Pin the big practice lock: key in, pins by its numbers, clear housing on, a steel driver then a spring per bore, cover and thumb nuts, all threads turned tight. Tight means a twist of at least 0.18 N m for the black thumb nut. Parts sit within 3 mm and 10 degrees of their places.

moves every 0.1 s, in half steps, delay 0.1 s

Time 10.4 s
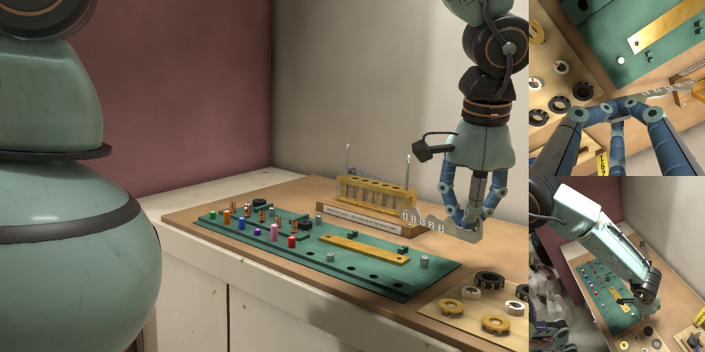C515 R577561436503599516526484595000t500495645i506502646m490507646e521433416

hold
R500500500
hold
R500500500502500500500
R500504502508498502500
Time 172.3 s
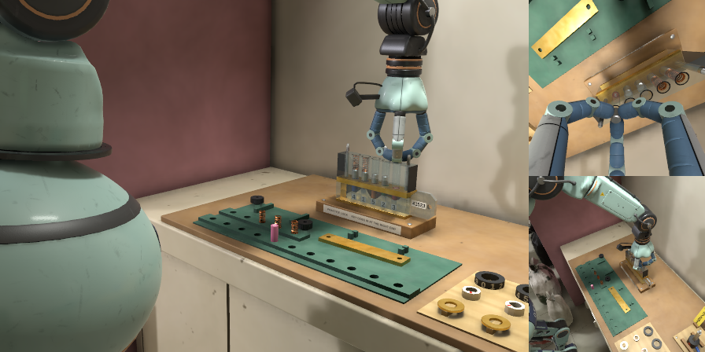C515 R561552485500600500526500597007t500487632i509505632m490506632e508435443

hold
hold
hold
Rt500504498i494497496m505496496
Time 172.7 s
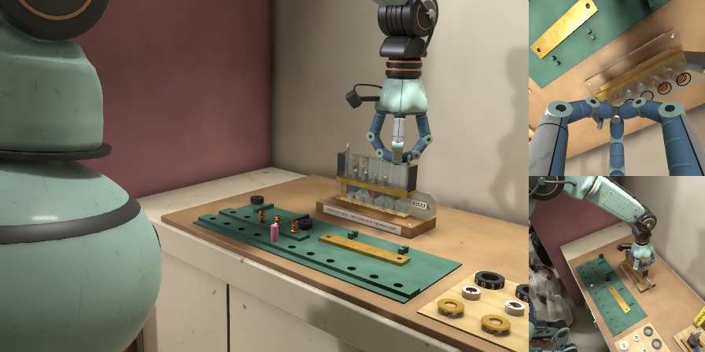C515 R561552485500600500526500597007t500487632i509505632m490506632e508435443

Rt500501499i498499499m502499499
Rt500499500i501500500m499501500
Rt500497500i503502500m497502500
Rt500495500i504503500m496503500
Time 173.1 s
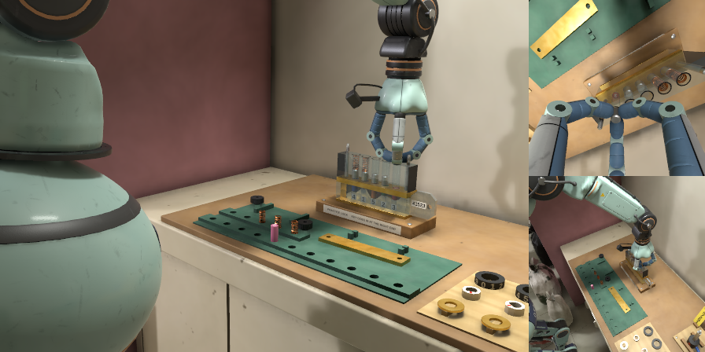C515 R561552485500600500526500597010t500486632i510505632m489506632e508435443

Rt500491501i509506500m492505500
Rt500493500i507504500m494504500
Rm496502500
Rt500497500
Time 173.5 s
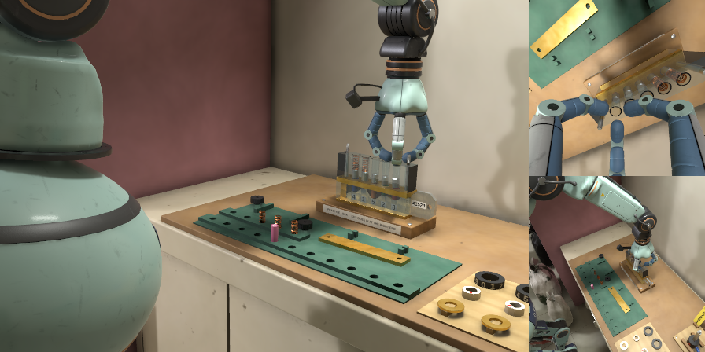C515 R561552485500600500526500597026t500478632i518510632m483511632e508435443

Rt500499501
Rt500501501i500500501
hold
Rt500502500
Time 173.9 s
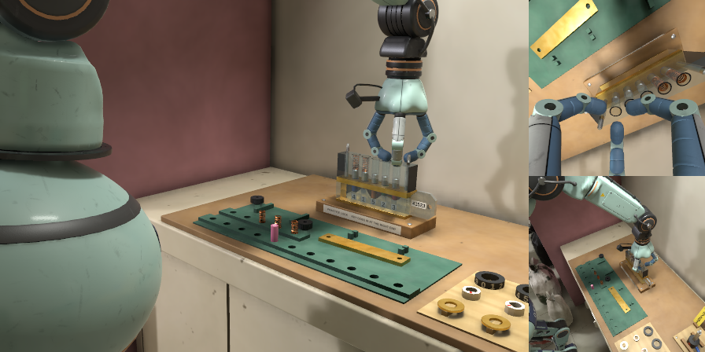C515 R561552485500600500526500597027t500477633i518511632m482511632e508435443

hold
hold
hold
hold
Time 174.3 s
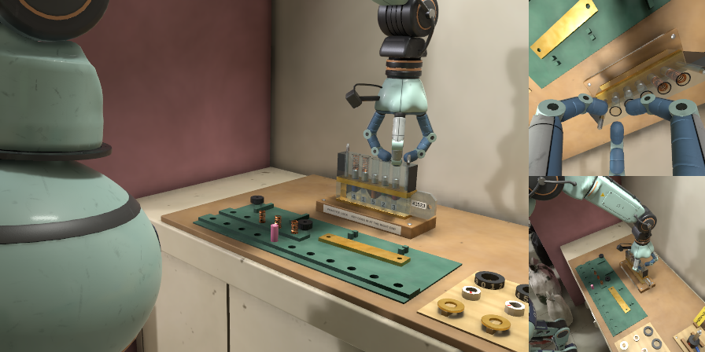C515 R561552485500600500526500597026t500479633i518510633m482511632e508435443

hold
hold
R498484500t500497500i504503500m497502501
R494470500
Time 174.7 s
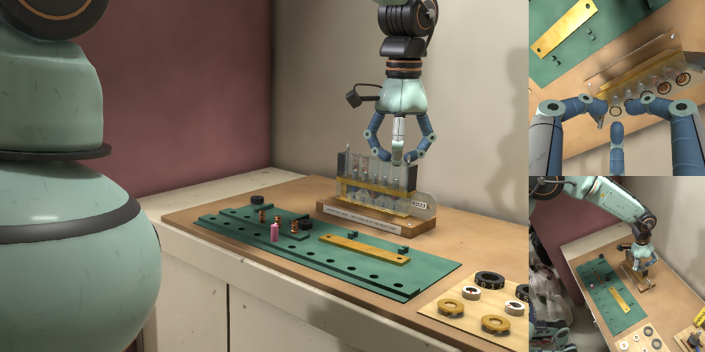C515 R561552485500600500526500597026t500479633i518510633m482511632e508435443

R482470498i503502500
R464480497500498500500i501500500
R440496497
R418512497500496500500
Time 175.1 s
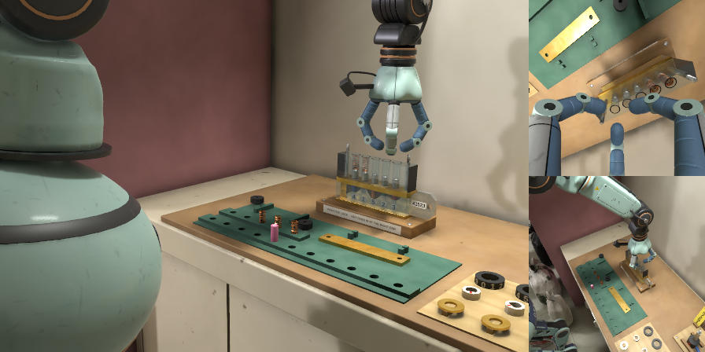C515 R555546484500600501525499597033t500476633i522513633m479512633e503428441

R408524494i499500500
R404532494498496502500
R406538494498494502500
R406542494
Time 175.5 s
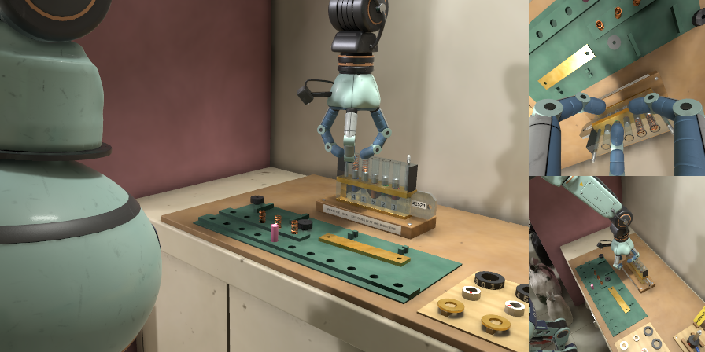C515 R535552483500600500522500598033t500476633i521512633m479512633e496423444

R408544494500496502500
R408546494500496502500
R410548495500496500500
R416546495500496500500
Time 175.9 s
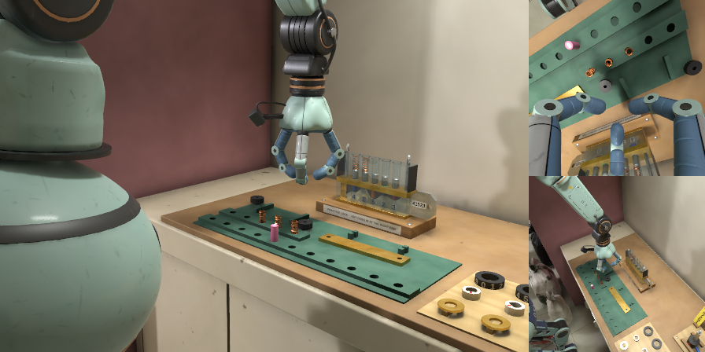C515 R518561482500600500519500598033t500476633i521512633m479512633e492424447

R430538497500496502500
R448528497
R472516498
hold
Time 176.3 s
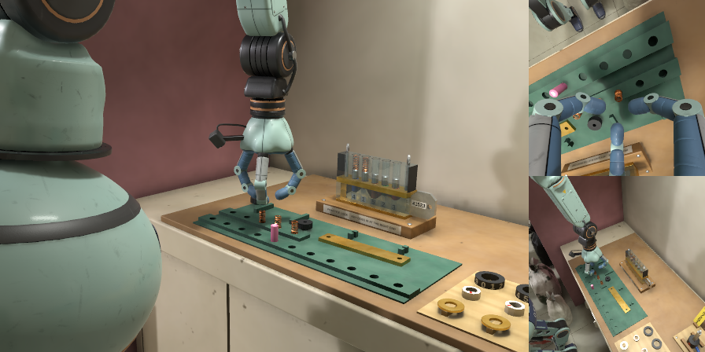C515 R501570481500600499517501599033t500476633i521512633m479512633e487427454

hold
hold
hold
R502514502t500505500i496497500m504497500
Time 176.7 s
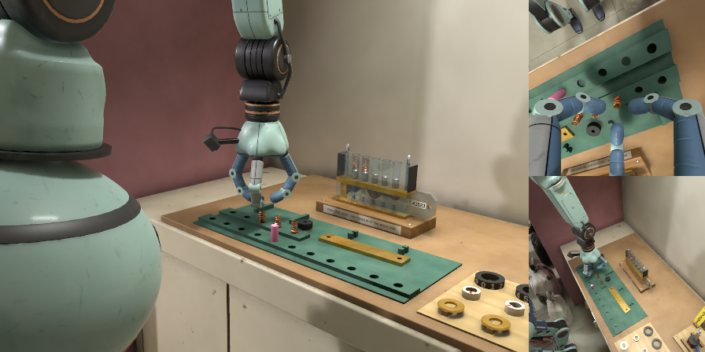C515 R501570481499600500517500599033t500476633i521512633m479512633e487427454

R504528502
R502534502502500498500i496497500m505497500
R500528500t500503500i496497500m505497500
R500518500500500500500t500503500i496498500m505497500
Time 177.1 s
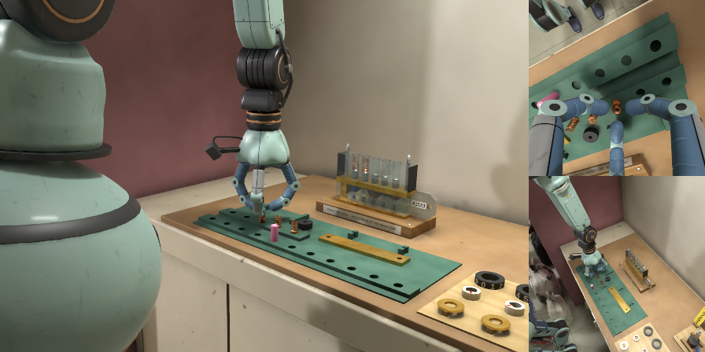C515 R502575481500600500517500599024t500480633i517510633m483510633e489430456

R500508500t500503500i495498500m505497500
R500504500t500504500i495498500m505497500
Rt500504500i496497500m505497500
Rt500504500i496497500m505497500
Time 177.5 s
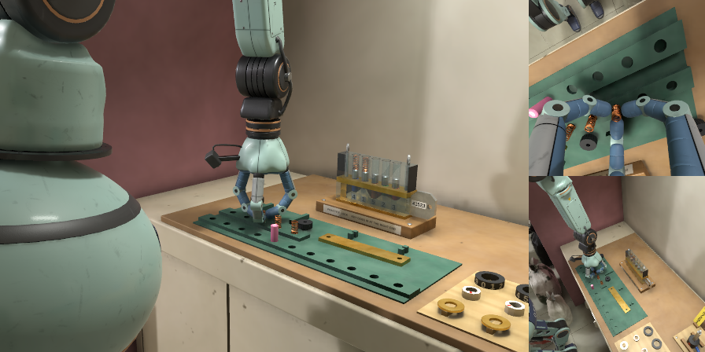C515 R502577481500600500517500599012t500485633i512507633m489506633e490433457

Rt500502500i498499500m503498499
Rt500502498i497498497m503498497
R500500500t500504496i494497494m506496494
R500496500t500505496i492495493m508495493
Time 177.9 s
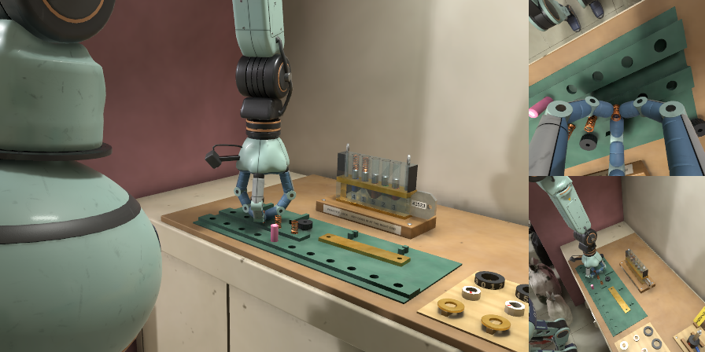C515 R502577481500600500517500599008t500486633i510506633m491505633e490432457

R502478500i492496495
R508456502500502500500
R528438506500508500500
R550428509500516500500i493496495
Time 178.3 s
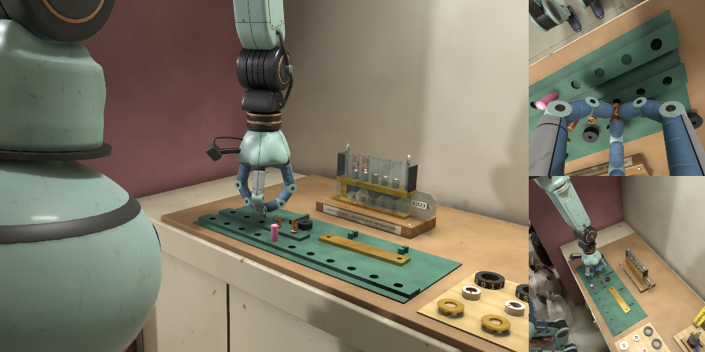C515 R502573481500600500517500598007t500487632i510506632m491505632e489429455

R572430513500524500500
R584436517500526500500
R594442522498526500500
R598448522498528500500
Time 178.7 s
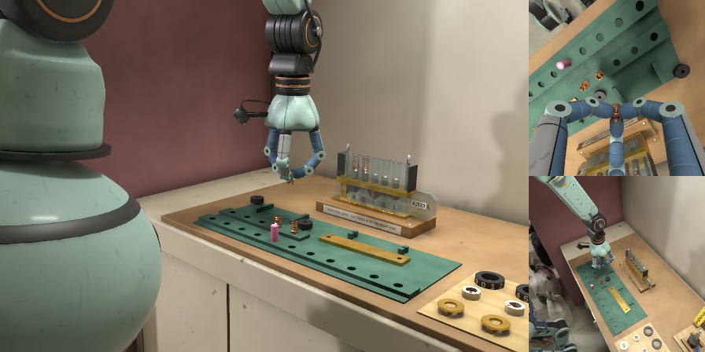C515 R516558484500600501533499595007t500487632i510505632m491505632e490422447

R600456520500528500500
R602460520500526498500
R598470520500524498500
R590482519500522498500
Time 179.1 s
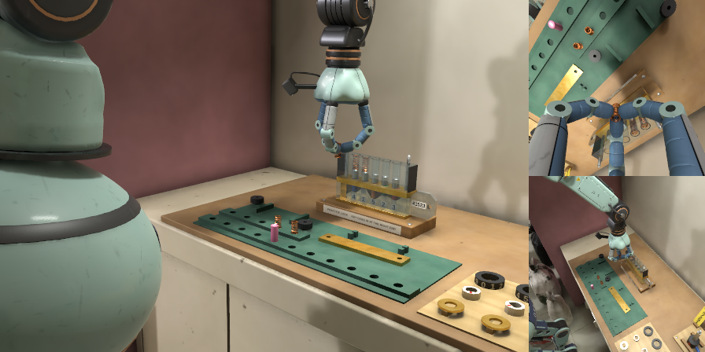C515 R541546490500600500553500585007t500487632i510505632m492505632e498426444

R566500515500514500500
R540512509500506500500
R518512502
R506504500
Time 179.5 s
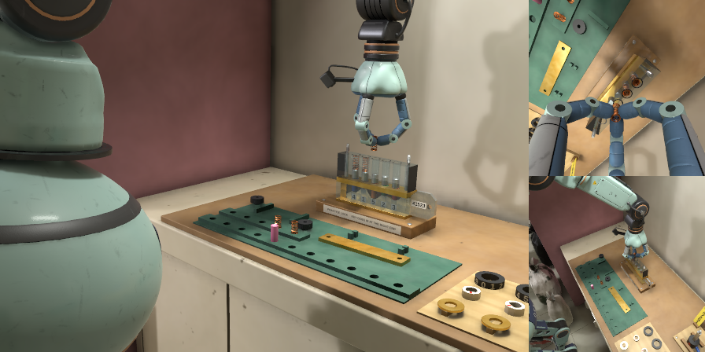C515 R553546492499600500560501580007t500487632i510505632m492505632e503432445

R500500500
hold
hold
R500506502
R500510502
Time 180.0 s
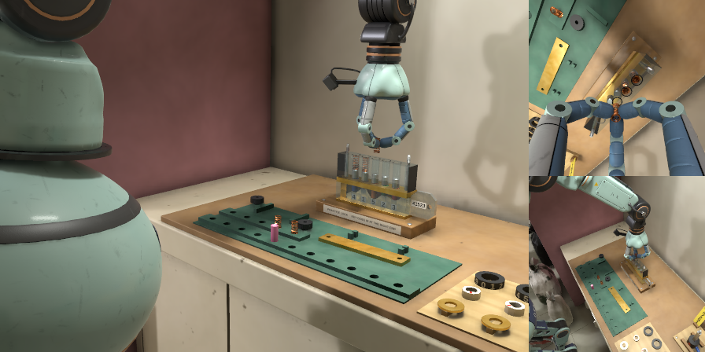C515 R553547492500600500560500580007t500487632i510505632m492505632e503432445

R500512502
R498514500
R498516500
R500516500
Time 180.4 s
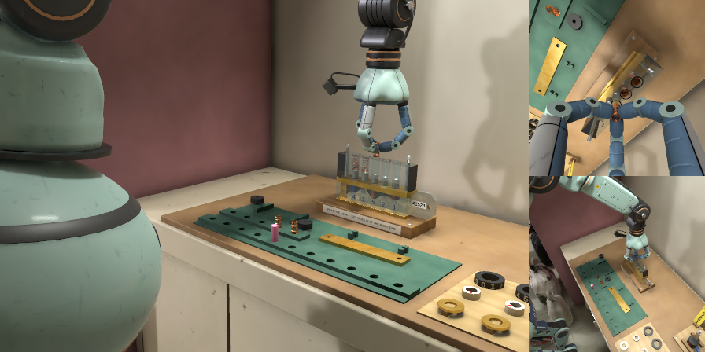C515 R553549493500600500560500580007t500487632i510505632m492505632e504433446

R500510500
R500504500
hold
hold
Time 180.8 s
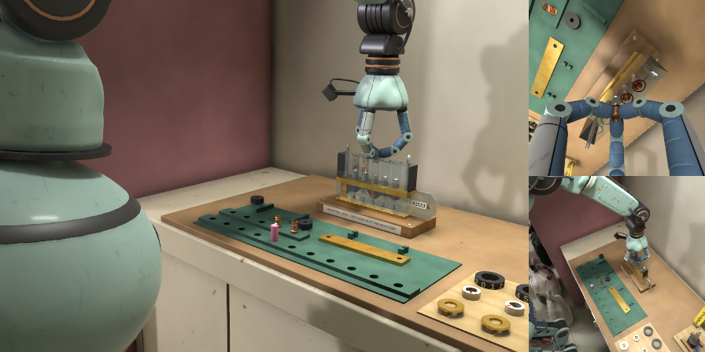C515 R553551493500600500560500580007t500487632i510505632m492505632e504435447

hold
R500500500500496498500t500502499i496498498m504498498
R500500500500490498500t500499500i499500500m501500500
R500500500500488500500t500498500i502501500m498501500
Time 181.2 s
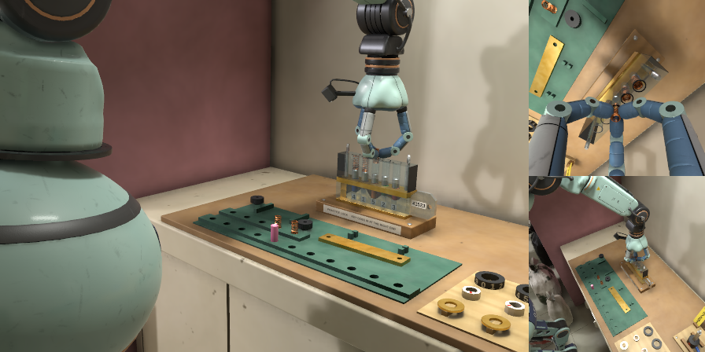C515 R553551493501600500557500582008t500486632i510506632m491505633e504434447

R500498500500490502500t500496500i504502500m496502500
R500486500t500490500i510506499m488507499
R494474498500498500500t500490501i510506500
R480476492500494498500t500494500m492505500
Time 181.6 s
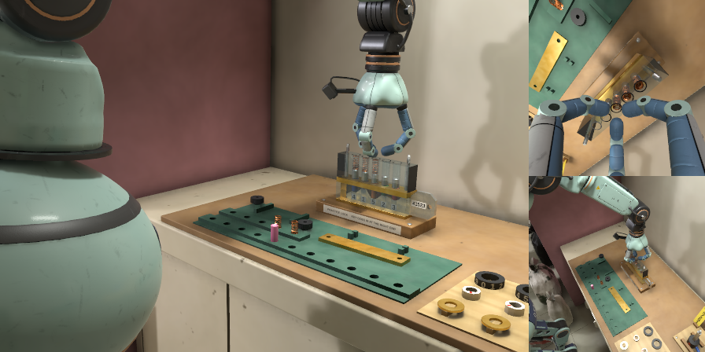C515 R553549492500600500553500585027t500477633i518510632m482510632e503433446

R462490485500488500500t500499500i503502501
R438506477500476500500
R420518471500464500500
R413528465500458500500
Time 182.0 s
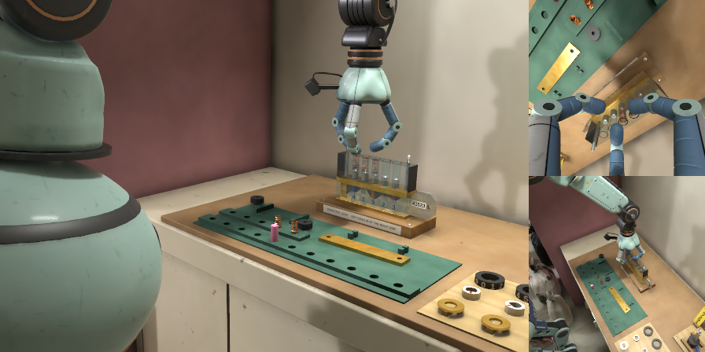C515 R541549488501600500538499593033t500476633i521512633m479512632e497425444

R411536465500456502500
R413542465500456502500
R415546467500456500500
R419552467500456500500
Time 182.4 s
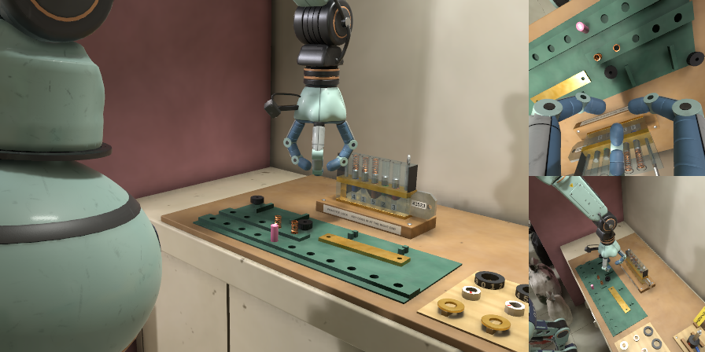C515 R524557481501600501510499600032t500476633i521512633m479512632e493422444

R424554471498458502500
R444552477498470502500
R464544485500484500500
R484526494
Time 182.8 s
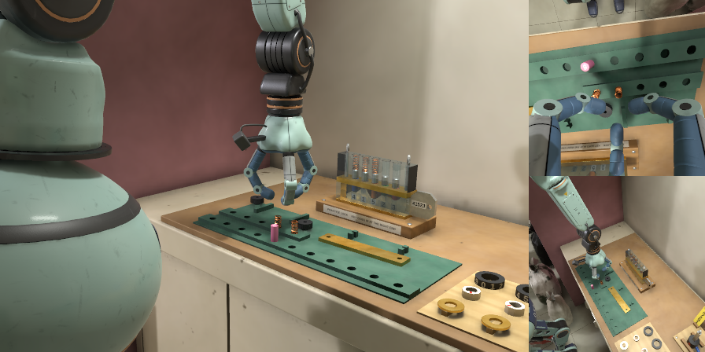C515 R509569475501600500483500598032t500476633i521512633m479512632e492426449

hold
R500500500
hold
R500502500t500506500i496497500m504498500
R500514500500500502500
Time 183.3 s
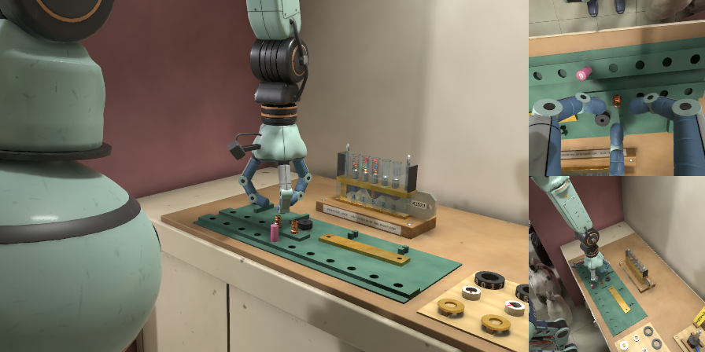C515 R509570474501600500482500598031t500477633i520512633m480512632e492426450

R500526500t500505500i495497500m504498500
R500532500t500504500i495498500m504498500
R500528500i495498500m504498500
R500518500t500503500i495497500m504497500
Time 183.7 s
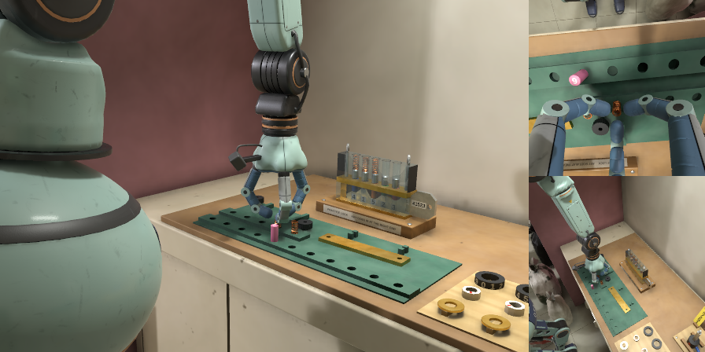C515 R509576474500600500482500598018t500483633i514509633m485509633e494431453

R500508500500500500500t500504500i495497500m504497500
Rt500504500i495497500m504497500
Rt500504500i495497500m504498500
Rt500500499i499499499m501500500
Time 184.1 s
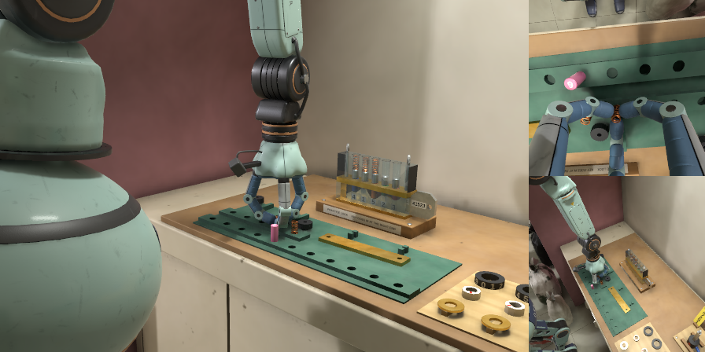C515 R509577474500600500482500598009t500487633i510506634m488506633e495432453

Rt500502498i497498496m503498497
Rt500504497i494496494m506497495
Rt500506496i492495494m508496494
R500496500i492496495
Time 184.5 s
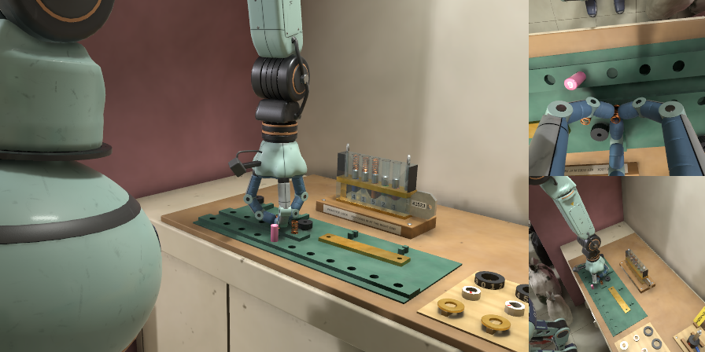C515 R509577474500600500482500598007t500488632i509505632m489506632e495432453

R502478502
R506456502
R526438506500508500500
R548430513500516500500
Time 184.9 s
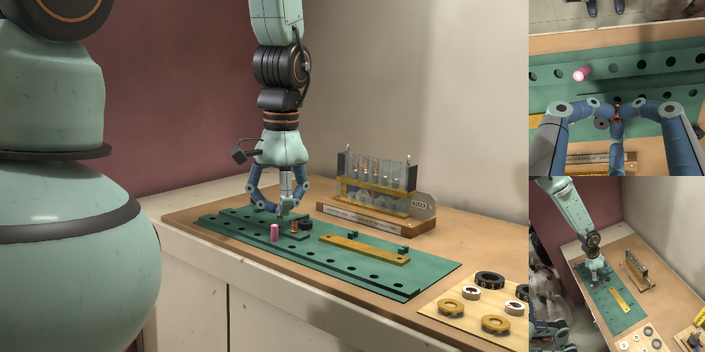C515 R511569475500600500485500599007t500488631i509505632m489506631e493426449

R568430521500522500500
R580434523498524500500
R590442525498524500500
R594448526500524500500
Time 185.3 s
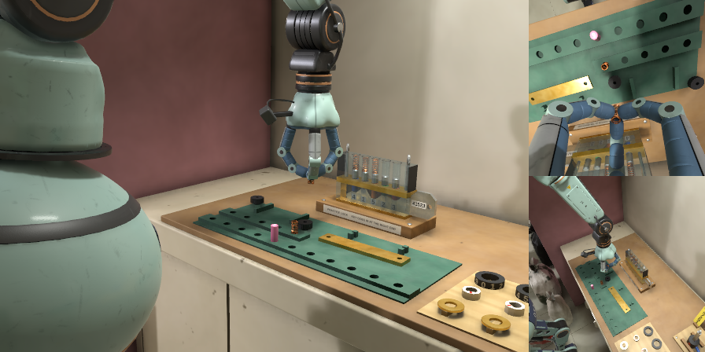C515 R527554480500600500501500600007t500488631i509505632m489506631e494422443

R598454528500526500500
R596462528500526500500
R594472526500524498500
R588482523500520498500
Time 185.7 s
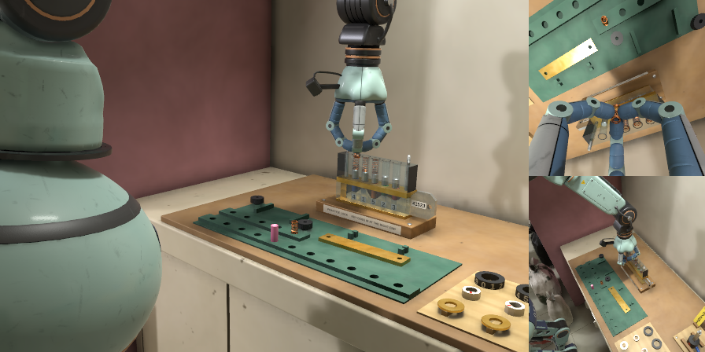C515 R548546486499600500520500598007t500488631i509505632m489506631e500426442

R562500517500512498500
R536512511
R516510504
hold
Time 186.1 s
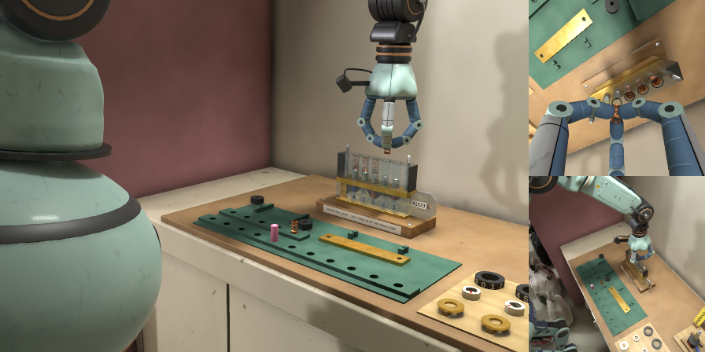C515 R557546489500600500526500597007t500488631i509505632m489506631e505432444

hold
hold
R496506500
R494510500
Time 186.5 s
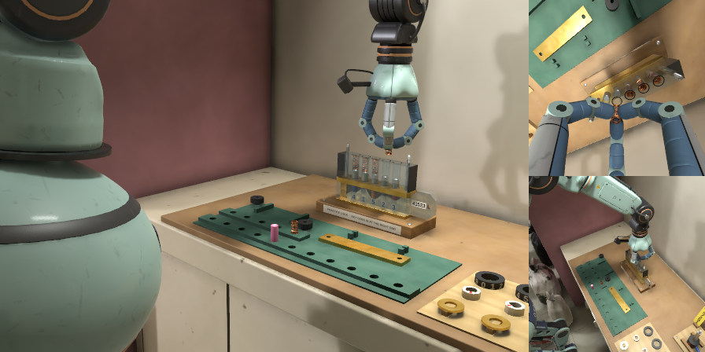C515 R557547489500600500525500597007t500488631i509505632m489506631e505432444

R496512500
R498514502
R500516502
R500516500
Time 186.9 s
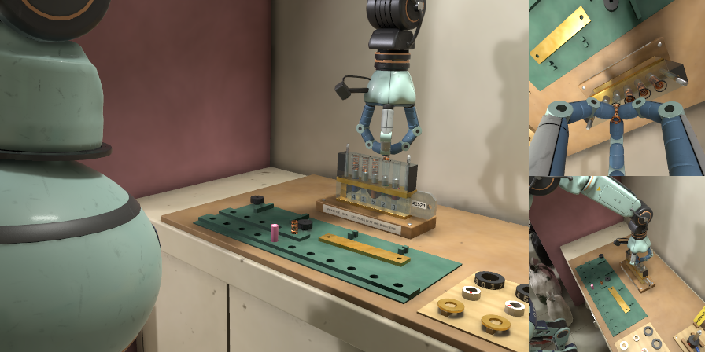C515 R556550489500600500525500597007t500488631i509505632m489506631e505434444

R500510500
hold
R500500500
hold
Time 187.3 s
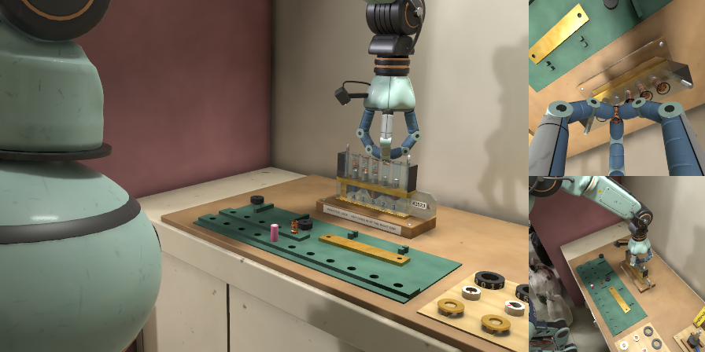C515 R556551489500600500525500597007t500488631i509505632m489506631e506434445

Rt500503498i495497496m505497496
R500500500500504502500t500501499i498499499m502499499
R500500500500508502500t500499500i501500500m499501500
R500500500500510500500t500497500i503502500m497502500
R500498500500510500500t500495500i504503500m496503500
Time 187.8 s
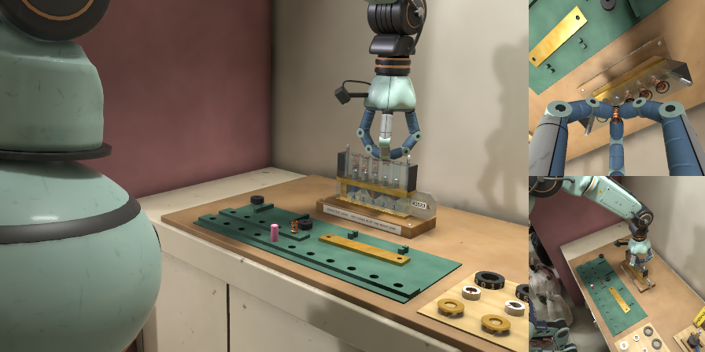C515 R556551489499600500530500595011t500486632i510506632m488507632e506435445

R500490500t500488500i512507500m490506500
R496480496500502500500t500491501i510506501m492505501
R480484490m495503501
R462494481i502501500
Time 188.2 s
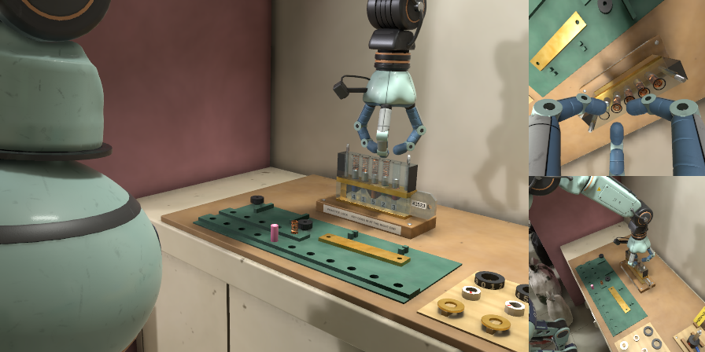C515 R555548488499600500533500594032t500476633i520512633m480512632e504432444

R438506471500498500500
R423514463500496500500
R415520459500494500500
R417526457500494500500
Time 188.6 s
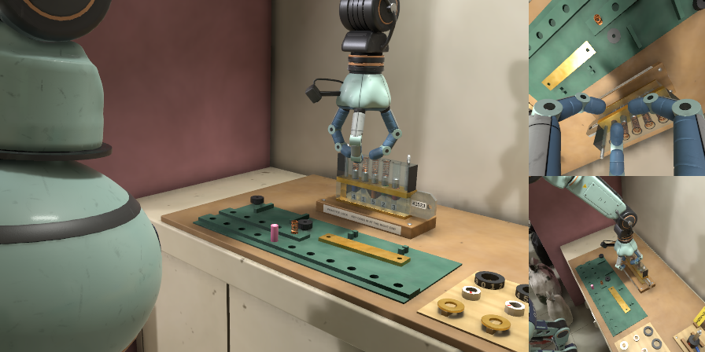C515 R539551480500600500530500595032t500476633i521512633m479512633e498424441

R417534459
R417540459500496502500
R425548463500494502500
R435554467
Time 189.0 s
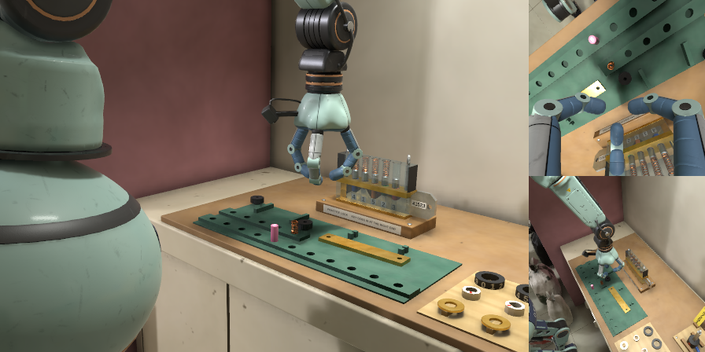C515 R522560471500600501527500596032t500476633i521512633m479512633e495421442

R454554477
R474548488500498500500
R488530494
hold
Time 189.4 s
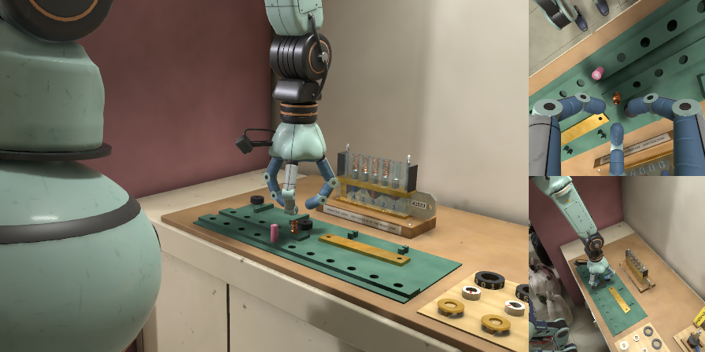C515 R516569468500600500525500597032t500476633i521512633m479512633e496425445

R500500500
hold
hold
hold
R500516502t500506500i496497500m504497500
